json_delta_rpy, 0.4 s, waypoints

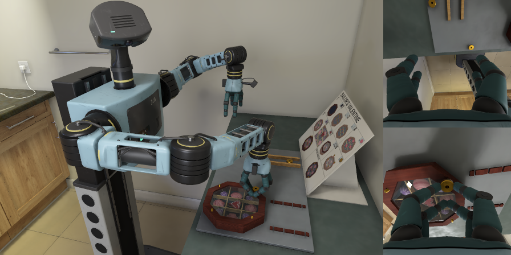R 466 53 63, -1 -9 -100, 100 -5 0, 18, tips 18 -17 130, 19 18 131, -19 6 127, -19 -6 127. L 322 360 224, 0 0 -100, 0 -100 0, 106, tips 19 61 131, 19 -61 131, -19 -61 131, -19 61 131. Base. Camera 544 -682 662, -33 83 -44, 94 35 -4

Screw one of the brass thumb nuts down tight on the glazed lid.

{"right": {"position": {"x": -14.7, "y": 9.2, "z": 0.3}, "rotation": {"roll": 0.1, "pitch": -0.1, "yaw": -58.6}, "grip": 0.03, "thumb": {"thumb_x": 0.1, "thumb_y": 15.0, "thumb_z": -6.0}, "index": {"index_x": 0.0, "index_y": -24.5, "index_z": -10.9}, "middle": {"middle_x": 0.0, "middle_y": -11.0, "middle_z": -6.0}, "ring": {"ring_x": 0.0, "ring_y": 11.0, "ring_z": -6.0}}, "left": {"position": {"x": 0.1, "y": 0.0, "z": -0.1}, "thumb": {"thumb_x": 0.1, "thumb_y": -0.1, "thumb_z": 0.0}, "index": {"index_x": 0.0, "index_y": -0.1, "index_z": 0.0}, "middle": {"middle_x": 0.0, "middle_y": -0.2, "middle_z": 0.0}, "ring": {"ring_x": 0.0, "ring_y": -0.4, "ring_z": -0.2}}, "base": {"forward": -0.1, "left": -0.2, "turn_left": 0.0}}
